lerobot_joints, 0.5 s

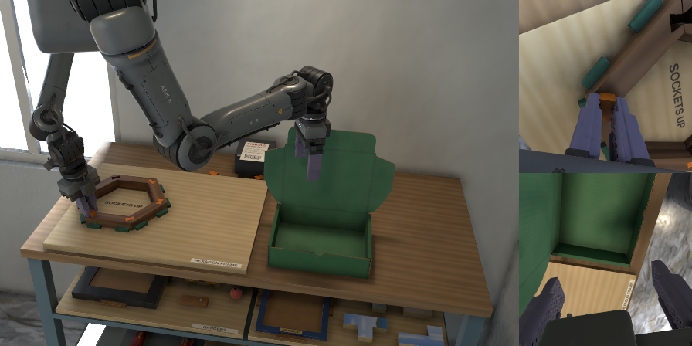R joints 15 -9 -30 80 -1 -97 32, 463 13 271, 0 0 -100, 0 -100 0, 94. L joints -24 37 -87 87 48 -46 2, -76 213 63, 15 12 -98, 76 62 19, 15. Torso joints 735. Base. Camera 64 -1164 1007, 20 83 -53, 98 -21 3
{"right_j1.pos": 15.3, "right_j2.pos": -9.3, "right_j3.pos": -29.9, "right_j4.pos": 79.5, "right_j5.pos": -1.2, "right_j6.pos": -97.4, "right_j7.pos": 32.4, "right_grip.pos": 100, "left_j1.pos": -24.2, "left_j2.pos": 37.0, "left_j3.pos": -87.4, "left_j4.pos": 87.5, "left_j5.pos": 48.2, "left_j6.pos": -45.7, "left_j7.pos": 1.7, "left_grip.pos": 16, "t1.pos": 734.8, "forward.pos": 0.0, "left.pos": 0.0, "turn_left.pos": 0.0}

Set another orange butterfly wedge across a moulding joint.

{"right_j1.pos": 15.3, "right_j2.pos": -9.2, "right_j3.pos": -29.9, "right_j4.pos": 79.5, "right_j5.pos": -1.2, "right_j6.pos": -97.4, "right_j7.pos": 32.4, "right_grip.pos": 100, "left_j1.pos": -24.1, "left_j2.pos": 39.6, "left_j3.pos": -84.8, "left_j4.pos": 90.1, "left_j5.pos": 39.8, "left_j6.pos": -45.7, "left_j7.pos": 5.9, "left_grip.pos": 0, "t1.pos": 734.8, "forward.pos": -0.1, "left.pos": 0.0, "turn_left.pos": 0.0}
